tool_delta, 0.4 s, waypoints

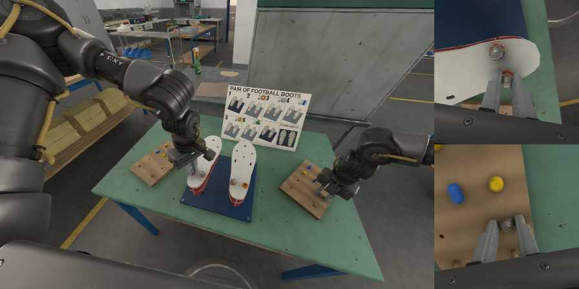R 428 562 271, 0 100 0, 65 0 -76, 25. L -89 424 298, 0 100 0, -72 0 -69, 15. Base. Camera 593, 0 71 71, 100 0 0

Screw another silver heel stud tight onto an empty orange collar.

R500500500 L500500500500500590515 B500500500
